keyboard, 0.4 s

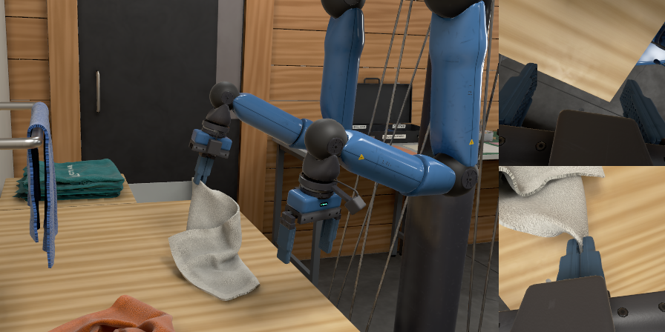R -111 379 1419, -25 97 -7, -92 -26 -30, 5. L 124 403 1022, -9 99 13, 82 0 57, 94. Base. Camera 1384, 1 23 97, 100 -4 0

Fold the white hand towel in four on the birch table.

R> a19 r39 w31 k2 j6 x5 L> x1
